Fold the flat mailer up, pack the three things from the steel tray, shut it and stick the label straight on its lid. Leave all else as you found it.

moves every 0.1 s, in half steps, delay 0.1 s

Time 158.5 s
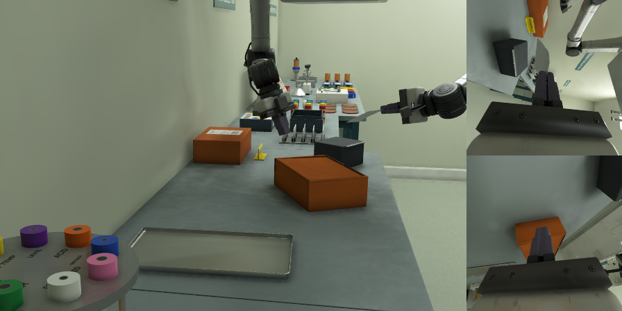C513 R537577644535591478586477546000e524533734 L609556635423523560490403523000e703498638

R508498436514510519500 L462508440503468507500
R527498425519512526500 L446522447507462507500
R535498420521514530500 L438532453507460507500
R537496417521514530500 L436536455507460507500
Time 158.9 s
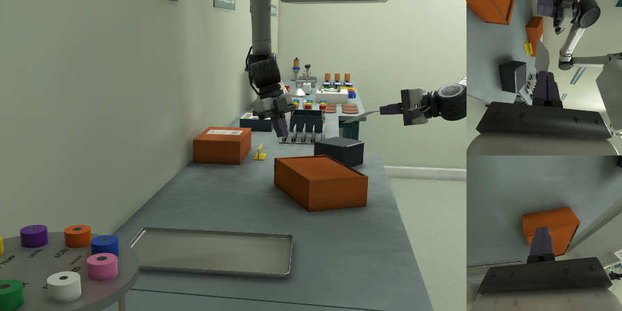C513 R539577630522597486592485537000e530537715 L600558623411517541489402518000e697507642

R538496418521514530500 L436536455507460507500
R537494424520514527500 L436536455507460507500
R524496451513508518500 L436536455507460507500
R509498482 L436538455507460507500
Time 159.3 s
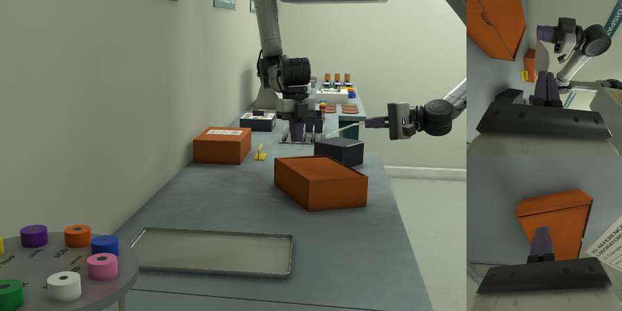C513 R547575612500600500596500526000e538536694 L586567612401510512491401509000e685519650

L437538457507460507500
L438536456506460506500
L440536452506460506500
R500500500500500500500 L444534457508464505500
